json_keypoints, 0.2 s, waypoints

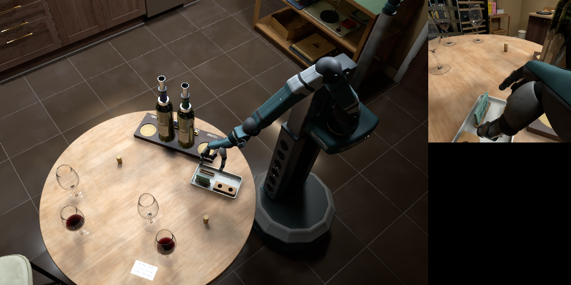R -64 -613 101, 37 -50 -78, -81 -58 -1, 48, tips 15 4 125, 15 90 125, 6 43 74. Base. Camera 627 -1107 1451, -47 34 -81, 54 84 4
{"arm": {"points": [-107.5, -553.0, 194.7, -35.8, -593.5, 101.0, -91.4, -633.2, 100.5], "thumb": [15.1, 3.6, 124.6], "index": [15.4, 90.4, 125.1], "middle": [6.2, 43.3, 74.3]}, "base": [0.0, 0.0, 0.000]}

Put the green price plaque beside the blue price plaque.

{"arm": {"points": [-114.3, -574.8, 194.3, -42.8, -616.2, 100.8, -98.3, -655.6, 100.6], "thumb": [15.1, 3.7, 124.6], "index": [15.4, 90.2, 125.1], "middle": [6.2, 43.3, 73.7]}, "base": [0.1, 0.0, 0.000]}
